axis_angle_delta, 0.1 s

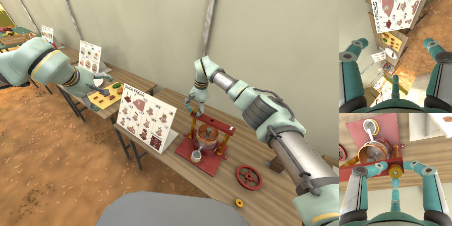R 638 -80 254, 0 0 -100, 94 33 0, 42, tips 0 -29 147, 25 14 147, -25 15 147. L 509 343 442, 64 18 -74, -71 -22 -67, 130, tips 0 74 147, 63 -36 147, -63 -36 147. Base. Head 6 44. Camera 109 10 736, 72 7 -70, 10 -100 0

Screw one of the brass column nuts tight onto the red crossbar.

right position: 0.0 0.0 0.1; rotation: 0.00 -0.01 1.00 34.0; gripper: 4.2; thumb: 0.0 0.0 0.0; index: 0.0 0.0 0.0; middle: 0.0 0.0 0.0
left position: 0.0 0.0 0.0; rotation: 0.60 -0.80 0.08 0.1; gripper: 13.1; thumb: 0.0 0.1 0.0; index: 0.0 0.0 0.0; middle: 0.0 0.0 0.0
base: 0.0 0.0 0.0
head: -0.1 0.0
